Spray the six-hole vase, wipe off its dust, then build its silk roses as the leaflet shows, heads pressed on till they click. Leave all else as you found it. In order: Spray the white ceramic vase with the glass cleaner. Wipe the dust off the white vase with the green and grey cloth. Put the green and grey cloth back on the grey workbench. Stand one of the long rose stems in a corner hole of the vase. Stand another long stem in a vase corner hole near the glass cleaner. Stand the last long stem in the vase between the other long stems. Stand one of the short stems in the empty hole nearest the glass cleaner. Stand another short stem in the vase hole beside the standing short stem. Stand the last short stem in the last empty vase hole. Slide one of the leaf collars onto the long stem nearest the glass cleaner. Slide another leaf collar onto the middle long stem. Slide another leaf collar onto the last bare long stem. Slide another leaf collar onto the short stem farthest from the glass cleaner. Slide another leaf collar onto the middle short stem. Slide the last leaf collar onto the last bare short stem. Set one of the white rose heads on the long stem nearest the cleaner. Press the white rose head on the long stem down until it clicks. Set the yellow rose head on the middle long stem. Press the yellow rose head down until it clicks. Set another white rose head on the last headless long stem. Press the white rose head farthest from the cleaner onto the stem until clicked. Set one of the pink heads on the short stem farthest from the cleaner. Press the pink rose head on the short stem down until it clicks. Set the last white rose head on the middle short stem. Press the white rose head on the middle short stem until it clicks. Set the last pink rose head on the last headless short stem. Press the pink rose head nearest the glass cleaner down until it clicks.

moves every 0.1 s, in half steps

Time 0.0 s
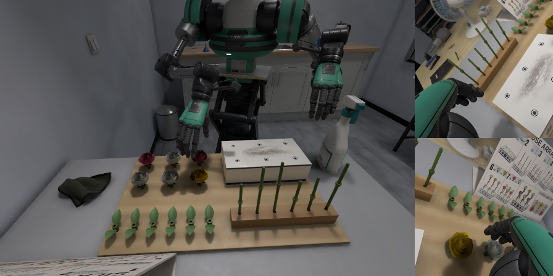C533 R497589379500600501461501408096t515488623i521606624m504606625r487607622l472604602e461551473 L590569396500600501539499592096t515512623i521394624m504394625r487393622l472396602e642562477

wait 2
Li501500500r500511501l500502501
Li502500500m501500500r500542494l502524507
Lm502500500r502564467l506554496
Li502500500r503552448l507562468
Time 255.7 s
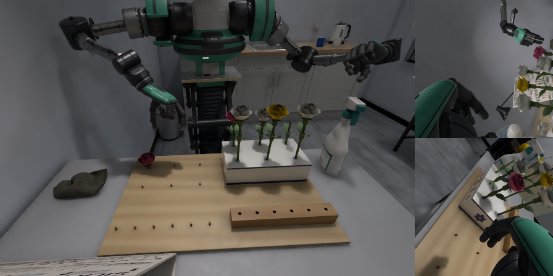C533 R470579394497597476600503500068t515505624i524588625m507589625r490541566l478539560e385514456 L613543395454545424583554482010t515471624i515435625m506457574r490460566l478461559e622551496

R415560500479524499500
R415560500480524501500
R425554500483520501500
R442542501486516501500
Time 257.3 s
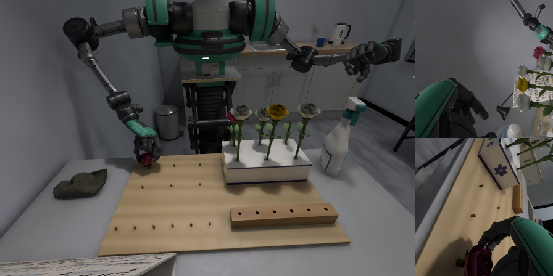C533 R448609389490591459598501478050t515513624i523578625m507580625r490541566l478539560e383516463 L613543395454545424583553482010t515471624i515435625m506457574r490460566l478461559e622551496

Rt500504500i500496500m500495500
Rt500499500i500501500m500495500
Rt500499500m500495500
Rt500504499i500499500m500499499
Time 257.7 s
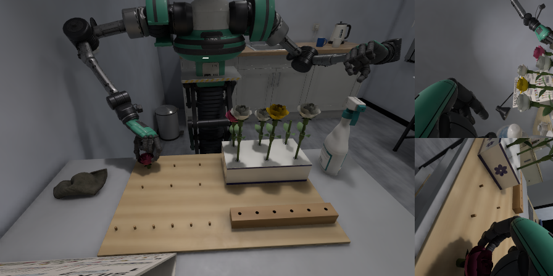C533 R448609389490591460598501478048t515513624i523577625m507576626r490541566l478539560e383516463 L613543395454545424583554482010t515471624i515435625m506457574r490460566l478461559e622551496

Rt500512499i500495500m500497499r500500498l501501498
Rt501517498i500492499m499495498r499500497
Rm499493498l501501497
Ri499492499m500491498r500500497
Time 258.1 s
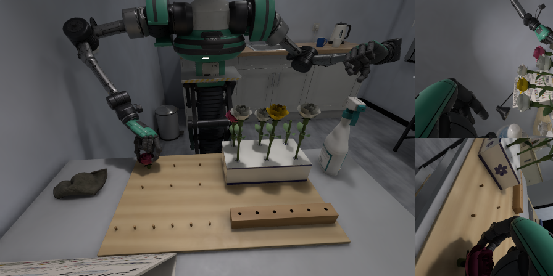C533 R448609389490591460598501478044t515517624i524575625m506576625r490541563l479540557e383516463 L613543395454545424583554482010t515471624i515435625m506457574r490460566l478461559e622551496

R500498500t501518497i499491499m500490498r500500497l500500498
R500488500t502528494i498486498m500485496l500500498
R500472500t502531492i498484497m499484495r500500497l500500498
R500448500t502532491i498484496m499483495l500501498
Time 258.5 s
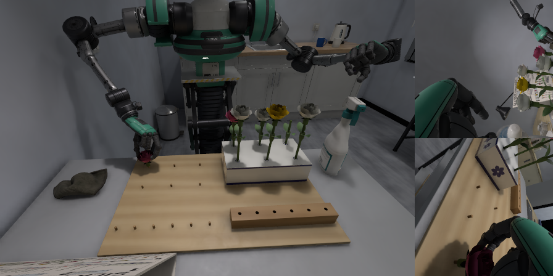C533 R448605389490591460598501478043t516517624i524574625m506575625r490541560l479540555e383515464 L613543395454545424583554482010t515471624i515435625m506457574r490460566l478461559e622551496

R504424499t502532491r500501497l500501498
R517410502500498500500m500483495l500501498
R535406505502492499500r500501498l500501498
R559418506502486499500
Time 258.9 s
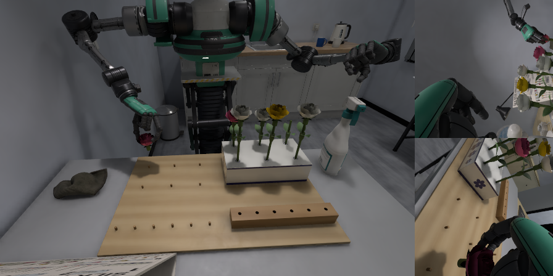C533 R453587390492591459598501482042t516517624i524574625m506575625r490542557l478541552e381510469 L613543395454545424583554482010t515471624i515435625m506457574r490460566l478461559e622551496

R579432508500480500500
R590440509500478500500r500501499l500500499
R590440509500478500500e514508447
R589440510502478499500e519504441
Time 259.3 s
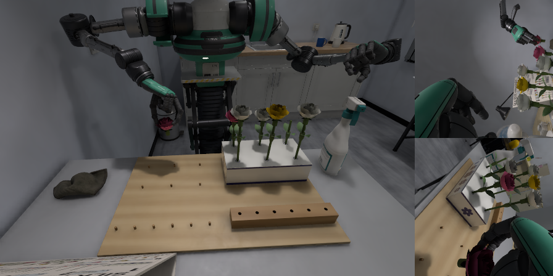C533 R470575392497591459600501496042t516517624i524574625m506575625r490542556l478542551e383511461 L613543395454545424583554482010t515471624i515435625m506457574r490460566l478461559e622551496

R589440510500478500500e522508438
R590442512502478499500e529512432
R591440510500478497500e532504429
R593444509499478498500e543504423
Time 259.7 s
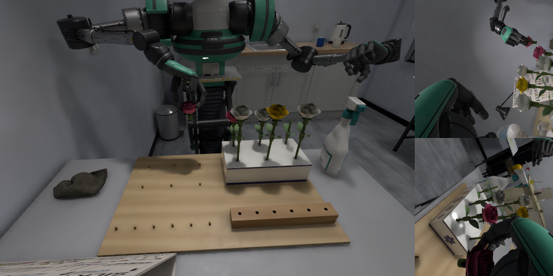C533 R491561394505591459599500514042t516517624i524574625m506575625r490543556l478541551e389513447 L613543395454545424583553482010t515471624i515435625m506457574r490460566l478461559e622551496

R594448508500480500500e552502418
R599458507502484499500
R603468506502488499500t501532491
R605478502499492498500
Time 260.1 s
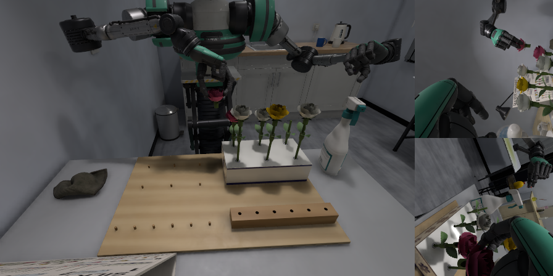C533 R513553396510591461597500525042t515517624i524574625m506575625r490543556l478541551e403513429 L613543395454546424583553482010t515471624i515435625m506457574r490460566l478461559e622551496

R607486500
R608494502499498498500e593496437
R608498499
R608502499
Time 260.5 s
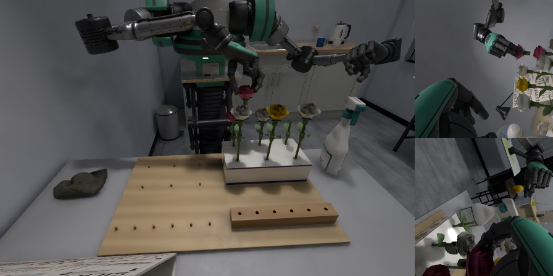C533 R536552396510591460596500526042t515517624i524574625m506575625r490543556l478541551e423513416 L613543395454545424583553482010t515471624i515435625m506457574r490460566l478461559e622551496

R608502499
R607500498
R607502498e607494479
R607508498
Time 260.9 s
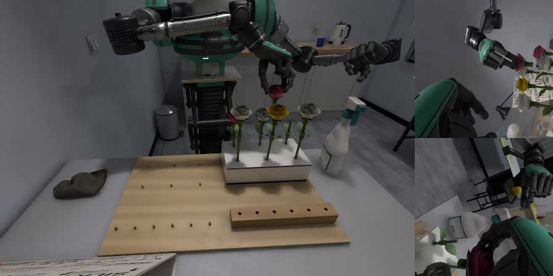C533 R560552396510591460596501526042t515517624i524574625m506575625r490543556l478541551e445513409 L613543395454546424583553482010t515471624i515435625m506457574r490460566l478461559e622551496

R600520498
R573548497
R543568499
R519556498499500498500
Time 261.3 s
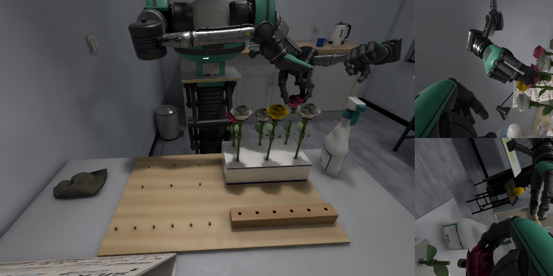C533 R573560397510591460597500526042t515518624i524574625m506575625r490543556l478541551e462517410 L613543395454545424583554482010t515471624i515435625m506457574r490460566l478461559e622551496

R504532499
hold
R499502498500500500500
R499500498
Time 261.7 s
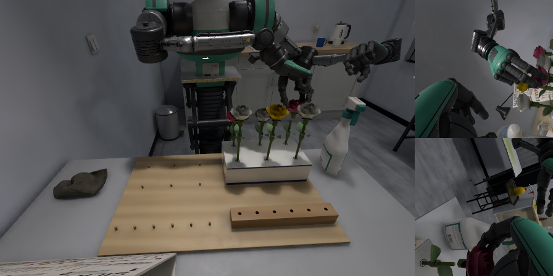C533 R574565396511591460597500526042t515517624i524574625m506575625r490543556l478541551e462519410 L613543395454545424583553482010t515471624i515435625m506457574r490460566l478461559e622551496

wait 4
R498500501
hold
hold
hold
R499504498504500505500
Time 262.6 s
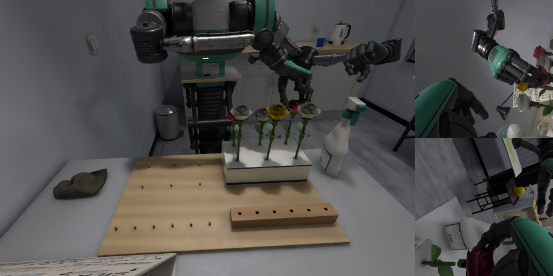C533 R574565396511591460597500526042t515517624i524574625m506575625r490543556l478541551e462519410 L613543395454545424583554482010t515471624i515435625m506457574r490460566l478461559e622551496

R499508496508500506500
R502510499
R500512500
R498512501
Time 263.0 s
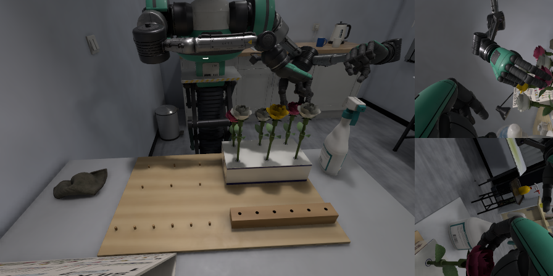C533 R574567396508593463596502526042t515517624i524574625m506575625r490543556l478541551e464519410 L613543395454545424583554482010t515471624i515435625m506457574r490460566l478461559e622551496

R497512500
hold
R500504500
hold
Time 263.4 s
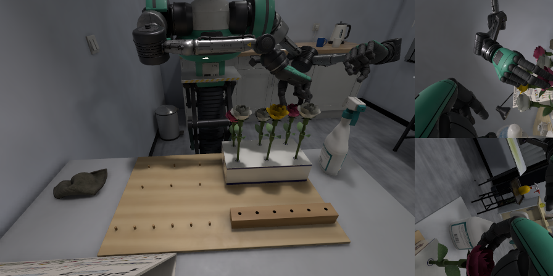C533 R574568396508593463596502526042t514518624i524574625m506576625r490543556l478541551e463520411 L613543395454545424583553482010t515471624i515435625m506457574r490460566l478461559e622551496

hold
R500512500e500498500
R498518501
R498516501
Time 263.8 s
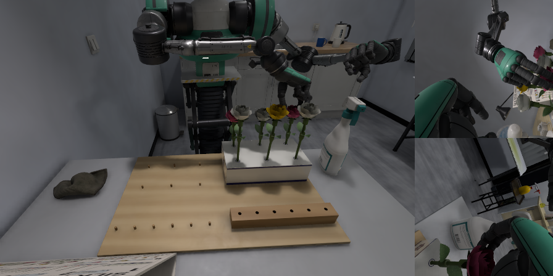C533 R574570396508593463596502526042t513518624i524574625m506576625r490543556l478541551e464520411 L613543395454545424583553482010t515471624i515435625m506457574r490460566l478461559e622551496

hold
R499508498
Rt506532491i498484496m501483495
Rt504524495i498488498m501487497
R499504498t501508499i499496499m500495499
R500500500501500502500t499500500i500501500m499500500
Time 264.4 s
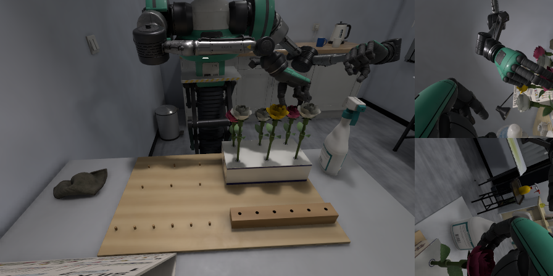C533 R574570396508593463596502526042t513517624i523574625m507576625r490543556l478541551e463520411 L613543395454545424583553482010t515471624i515435625m506457574r490460566l478461559e622551496

R499500498508500504500t500499500i500501500m499501500
R500498497515500503500t500499500i500502500m500502500
R501492494522500505500t500499500i500502500m500503500
R501488492529498507500t500495500i500506500m500506500r500499501l500499501
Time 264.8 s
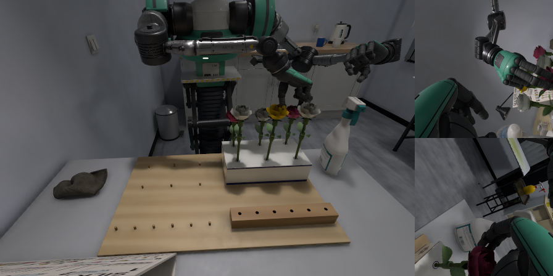C533 R574570396506595470596502527047t512515624i523576625m506578626r490543556l478541551e465520411 L613543395454545424583554482010t515471624i515435625m506457574r490460566l478461559e622551496

R501486492535498508500t502496500r500499504
R499486493535498508500t502498500m500502500l501498505e529492504
R501488494528498506500t502500500r500499507l501499504e525484502
R501490494518498503500l501498504e520486502
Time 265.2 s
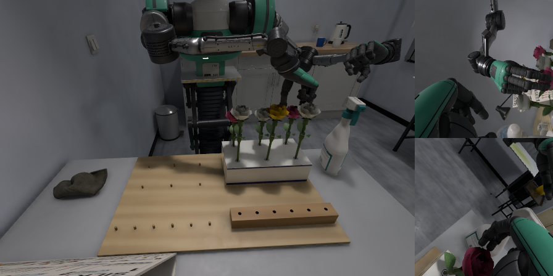C533 R573567396500600496596501529055t514511624i523581625m506582626r490541561l478539555e471519412 L613543395454545424583554482010t515471624i515435625m506457574r490460566l478461559e622551496

R500496497510500502500r500499505l501500504e510494502
R500498500503500500500l500500504
hold
Rl500500501
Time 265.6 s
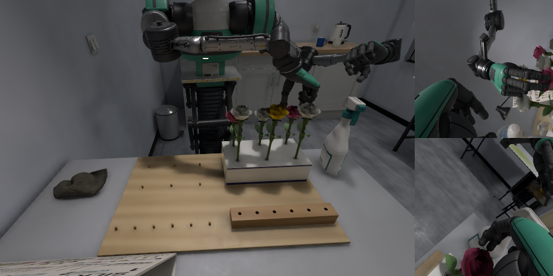C533 R574567395500600500596500529055t514512624i523581625m506582626r490540566l478539560e472518412 L613543395454545424583554482010t515471624i515435625m506457574r490460566l478461559e622551496

hold
Rt501505500i500495500m501495500
hold
Rt500505500i500495500m500495500
Rt500504500i500496500m500494500
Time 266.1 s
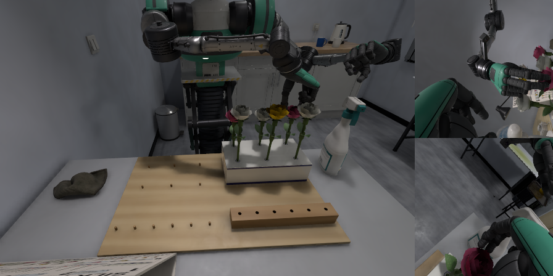C533 R574567395500600500596500529046t515516624i523576625m506577626r490540566l479539559e472518412 L613543395454545424583554482010t515471624i515435625m506457574r490460566l478461559e622551496

Rt500504500i500496500m500495500
Rt500504500i500496500
Rt500501500i500501500
Rt500506499i500499500m500496499r500500499l500500499
R500502500t500508499i500497500m500495499r500500498
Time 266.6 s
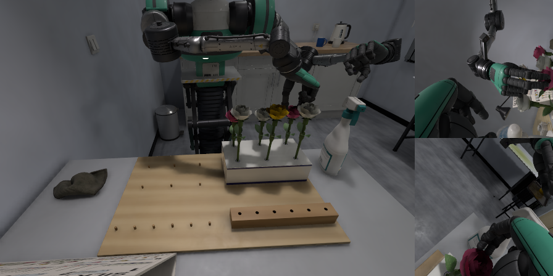C533 R574567395500600500596500529039t515519624i523574625m506573626r490540566l479539559e472518412 L613543395454545424583554482010t515471624i515435625m506457574r490460566l478461559e622551496

R500508500l500500498
R498512501m500494499r500500498
R497518500
R499520498t501507499
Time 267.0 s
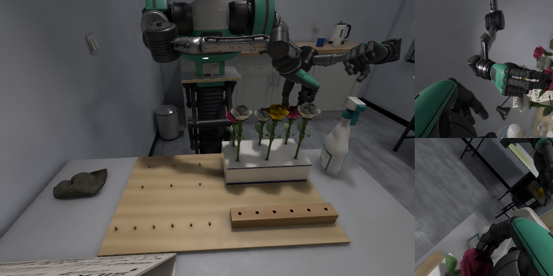C533 R574567396500600500596500529037t515520624i524572625m507573626r491540563l478539557e472519412 L613543395454545424583553482010t515471624i515435625m506457574r490460566l478461559e622551496

Rr499501499l500501499
hold
Rr500501499
Rr500500499l501500499
R499508498t500504500i500499500m500497500 L501496502t500506500i500494500
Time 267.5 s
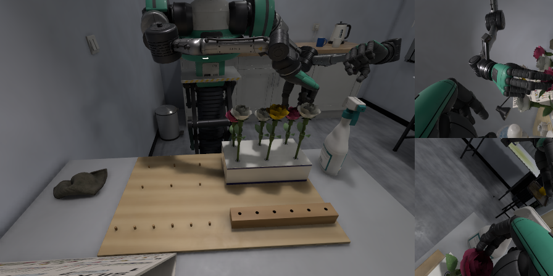C533 R574568396500600500596500529037t515520624i524571625m507572626r490541562l478540556e473519412 L613543395454545424583553482010t515471624i515435625m506457574r490460566l478461559e622551496

R499502498t501500500i500499500m500499500r500500501l500500501 L504492505t500512500i500488500
R500492500t500499500i500501500m500501500r500500501l500500501e499488498 L507484512t500517500i500484500
R500476500t500498500i500502500m500502500e499472496 L510476518t500518500i500482500
R498454501t500498500i500503500m500503500e498462494 L511470522t500519500i500482500
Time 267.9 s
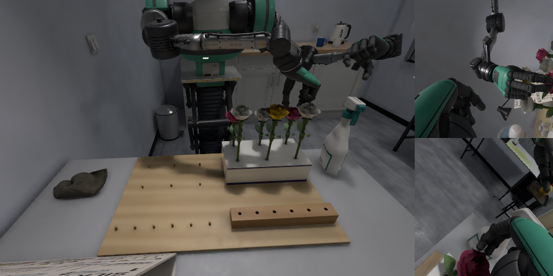C533 R574566395499600500596500529039t515519624i524572625m507573626r490541563l478540557e472517412 L614540397454545424583553482034t515487624i515419626m506457574r490460566l478461559e622550498

R494436502t500493500i500508500m500508500r500500501l500500501e492460494 L510470525t500515500i500485500
R482428510t500488500i500513500m500513499r500500502 L510470525
R463430518t500484500i500517500m500516499l500500502 L509470524
R443438526t500482500i500518500m500517500r500500502 L508474519
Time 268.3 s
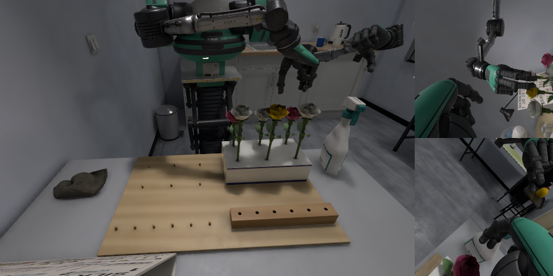C533 R568550398500600500596500529069t515505625i524588626m507589625r490541565l478540558e467509410 L617533403454545423583554483057t515502624i515404626m506457574r490460566l478461559e622549500

R430450532t500484500i500515500m500515500 L506480516
R423458535t500491500l501499501 L503486510
R421460536i500504500
R421460536
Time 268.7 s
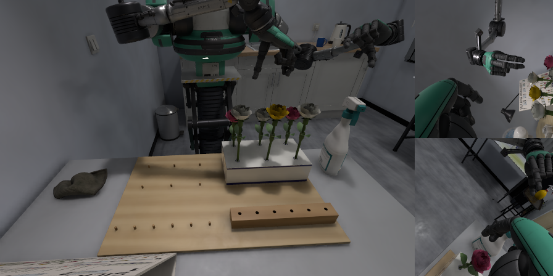C533 R554542404500600499596500529093t515492624i524601626m507601625r490541566l479539559e450506409 L618531405454545424583553482057t515502624i515404626m506457574r490460566l478461559e623549501

R421460536
R430464534
R445472527
R466484515
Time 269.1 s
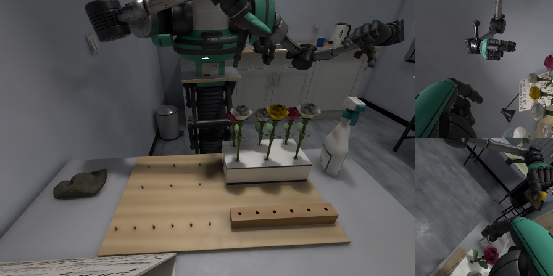C533 R538534411500600499596500529093t515493625i524601626m507601625r490541566l479539560e436504411 L618531405454545424583554482057t515502624i515404626m506457574r490460566l478461559e623549501

R487492506
hold
hold
hold
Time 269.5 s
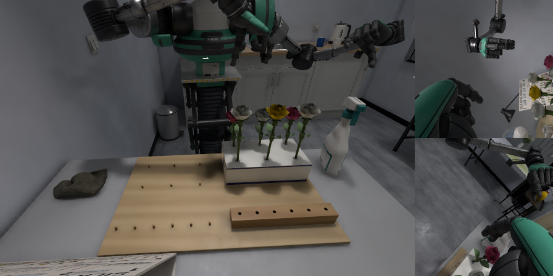C533 R538534411499600500596501529093t515493625i524601626m507601625r490541566l479539560e434504411 L618531405454545424583554482057t515502624i515404626m506457574r490460566l478461559e623549501

L498498501
hold
L498498501
R500500500 L498498501
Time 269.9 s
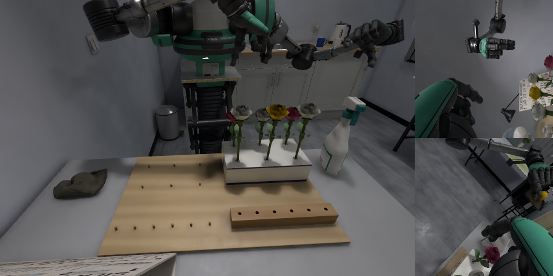C533 R537534411499600500596501529093t515493625i524601626m507601625r490541566l479539560e435504411 L618531405454545424583554482057t515502624i515404626m506457574r490460566l478461559e623549501

hold
hold
hold
hold
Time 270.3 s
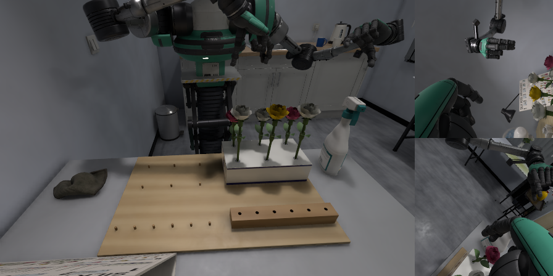C533 R537534411499600500596501529093t515493625i524601626m507601625r490541566l479539560e435504411 L618530405454545424583554482057t515502624i515404626m506457574r490460566l478461559e623549501

hold
hold
hold
hold
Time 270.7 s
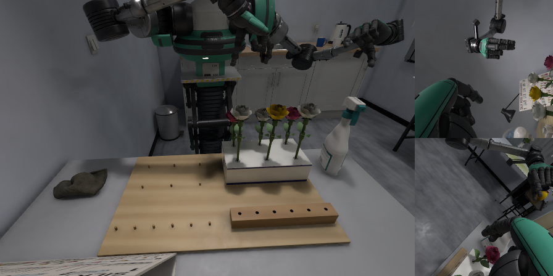C533 R537534411499600500596501529093t515493625i524601626m507601625r490541566l479539560e435504411 L618530405454545424583554482057t515502624i515404626m506457574r490460566l478461559e623549501

done
